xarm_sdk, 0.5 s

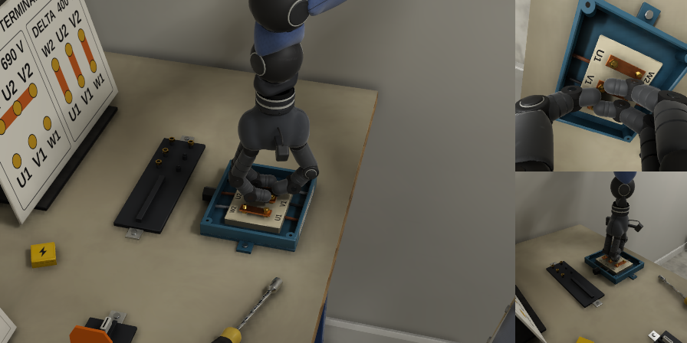R 658 -195 834, 3 -3 -100, 71 71 0, 0, tips 0 -12 159, 15 13 162, -15 1 156. Base. Camera -25 680 1718, 50 -62 -60, -77 -64 2
arm.set_servo_cartesian([658.0, -195.0, 833.5, -179.8, 2.3, 135.0])
arm.set_gripper_position(0)
arm.move_thumb(0.0, -11.7, 159.4)
arm.move_index(15.2, 12.7, 161.8)
arm.move_middle(-15.2, 0.6, 156.1)
base.move(0.0, 0.0, 0.0)

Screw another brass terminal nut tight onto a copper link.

arm.set_servo_cartesian([653.5, -195.1, 832.3, -179.9, 2.9, 93.3])
arm.move_thumb(0.0, 3.8, 148.8)
arm.move_index(15.2, -4.6, 152.2)
arm.move_middle(-15.2, -3.3, 153.3)
base.move(-0.1, 0.2, 0.0)
